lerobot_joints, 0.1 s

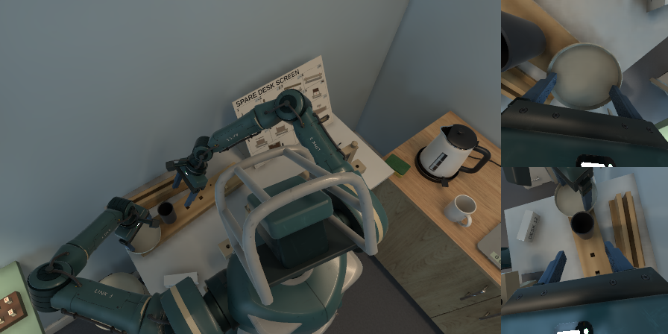R joints 102 10 -127 85 -47 31 136, 472 68 161, -1 53 -85, 100 2 0, 72. L joints 92 44 -123 94 -91 59 81, 465 249 73, 0 0 -100, -52 85 0, 99. Torso joints 488. Base. Camera -92 173 1220, 42 -29 -86, -56 -83 0
{"right_j1.pos": 101.8, "right_j2.pos": 10.4, "right_j3.pos": -126.8, "right_j4.pos": 85.4, "right_j5.pos": -46.9, "right_j6.pos": 30.5, "right_j7.pos": 135.5, "right_grip.pos": 66, "left_j1.pos": 91.5, "left_j2.pos": 43.9, "left_j3.pos": -122.6, "left_j4.pos": 93.8, "left_j5.pos": -91.0, "left_j6.pos": 58.5, "left_j7.pos": 81.3, "left_grip.pos": 90, "t1.pos": 487.7, "forward.pos": 0.0, "left.pos": 0.0, "turn_left.pos": 0.0}

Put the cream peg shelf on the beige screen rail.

{"right_j1.pos": 101.8, "right_j2.pos": 10.4, "right_j3.pos": -126.7, "right_j4.pos": 85.4, "right_j5.pos": -46.9, "right_j6.pos": 30.5, "right_j7.pos": 135.5, "right_grip.pos": 66, "left_j1.pos": 91.6, "left_j2.pos": 43.9, "left_j3.pos": -122.6, "left_j4.pos": 93.9, "left_j5.pos": -91.1, "left_j6.pos": 58.4, "left_j7.pos": 81.3, "left_grip.pos": 96, "t1.pos": 487.7, "forward.pos": 0.0, "left.pos": -0.3, "turn_left.pos": 0.0}
